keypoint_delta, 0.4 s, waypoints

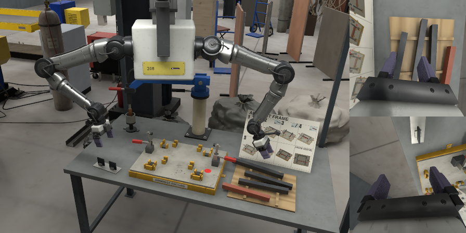R -374 919 1484, 19 98 -8, 41 0 91, 94. L 515 996 1473, 48 84 -27, -48 0 -88, 51. Base. Camera 1157, 0 46 89, 100 0 0

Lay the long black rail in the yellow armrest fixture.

R500500500 L502548517491501496497501493 B500500500
